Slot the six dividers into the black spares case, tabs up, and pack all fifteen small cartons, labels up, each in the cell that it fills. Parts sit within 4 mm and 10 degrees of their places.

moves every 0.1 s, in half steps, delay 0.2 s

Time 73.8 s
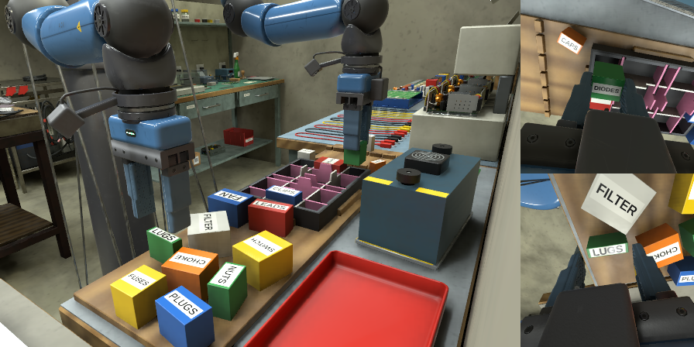C519 R468551356500600500579500439059e412488413 L544546418500600500443500418036e492483478

R500534500500504500500 L501506502
R500540500500504500500 L498512501
R500524500 L498522501
R498508501 L500528500
L500528500
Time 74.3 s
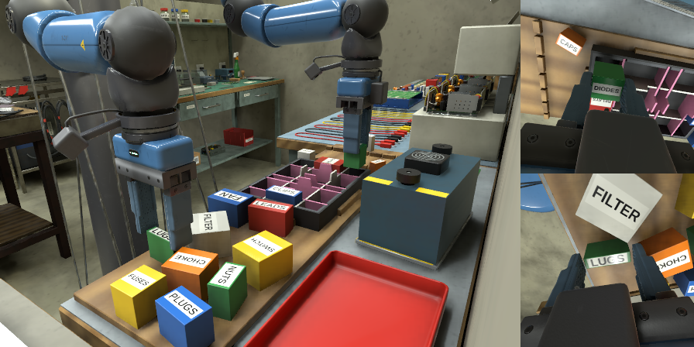C519 R468558356500600500578500437059e412488412 L544549418500600500443500418036e492483478

L500528500
L500530500
R500500500 L500524500
hold
hold
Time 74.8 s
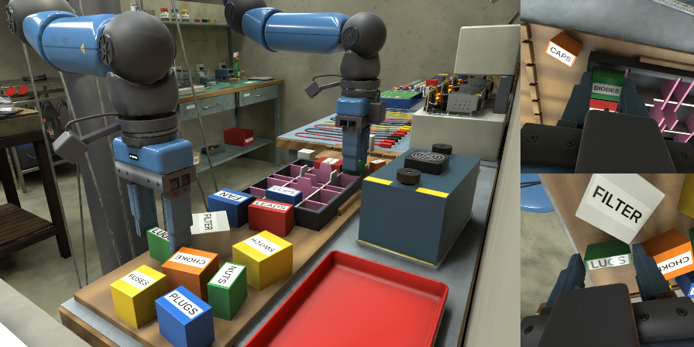C519 R468558356500600500578500437059e412488412 L544557418500600500443500418036e493483477

R500500500500500500493
hold
hold
hold
hold
hold
